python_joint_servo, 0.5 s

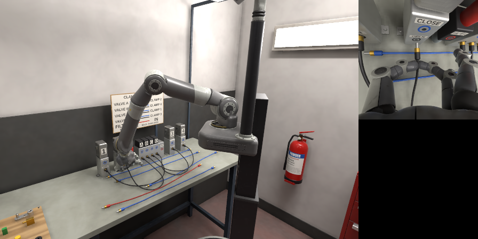R joints -31 65 -15 95 138 -32 23, 647 46 51, 27 -49 -83, -59 -77 26, 0, tips 0 -12 159, 30 94 176, 0 8 163, -30 94 176. Torso joints 990. Base. Camera -36 1106 720, 29 -92 -27, -95 -30 2
arm.servo_j([-0.547, 1.136, -0.258, 1.661, 2.401, -0.551, 0.406])
arm.gripper.move(0.000)
arm.move_thumb(0.000, -0.012, 0.159)
arm.move_index(0.030, 0.094, 0.176)
arm.move_middle(0.000, 0.008, 0.163)
arm.move_ring(-0.030, 0.094, 0.176)
torso.move(0.990)
base.move(0.000, 0.000, 0.000)

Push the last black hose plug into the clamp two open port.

arm.servo_j([-0.467, 1.141, -0.205, 1.596, 2.450, -0.609, 0.346])
arm.move_thumb(0.000, -0.001, 0.151)
arm.move_index(0.030, 0.094, 0.177)
arm.move_middle(0.000, -0.013, 0.148)
